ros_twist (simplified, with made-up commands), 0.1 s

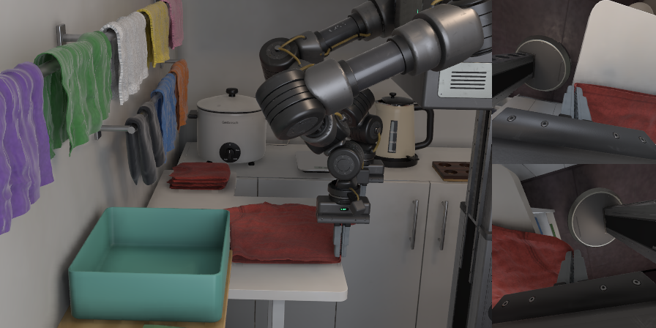R 209 -67 38, 0 0 -100, -100 0 0, 3. L 280 172 26, 0 0 -100, 100 0 0, 3. Base. Camera 469 1525 645, 1 -95 -30, -100 -2 1

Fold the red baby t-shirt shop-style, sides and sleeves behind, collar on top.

right_twist: {linear: {x: 0.054, y: 0.002, z: 0.120}, angular: {x: 0.04, y: 0.24, z: 0.00}}
right_gripper: {position: 0.006}
left_twist: {linear: {x: 0.013, y: 0.007, z: 0.029}, angular: {x: 0.00, y: 0.32, z: 0.00}}
left_gripper: {position: 0.006}
cmd_vel: {linear: {x: 0.000, y: 0.000}, angular: {z: 0.00}}
